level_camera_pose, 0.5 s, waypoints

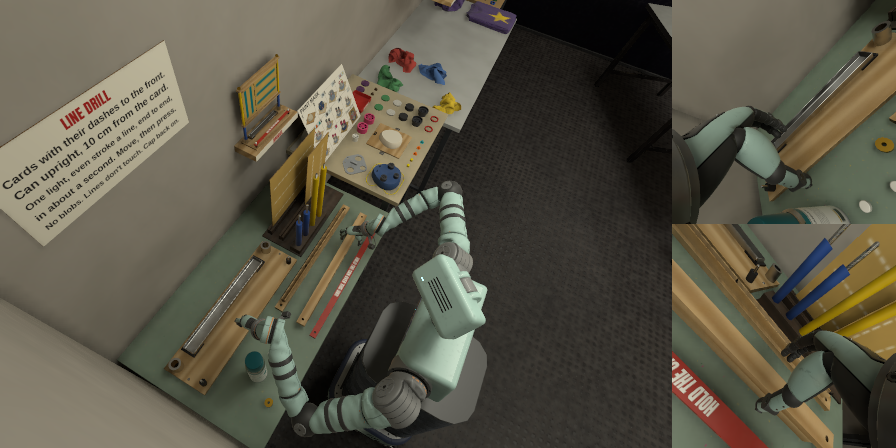R 203 1395 819, 0 100 0, -92 0 39, 66, tips 13 0 105, 17 78 105, 4 78 106. L -157 1275 387, -1 100 1, 88 2 -47, 66, tips 12 0 104, 18 -79 106, 4 -79 105. Base. Camera 1481, 8 84 54, 100 -10 0
R551849455500600500408500539066t500500500i500500500m500500500 L461819347499600501588502453066t500500500i500500500m500500500 B500500500

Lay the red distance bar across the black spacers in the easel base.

R576856463500600500412501547066 L494829357499600500588501453066t500499500
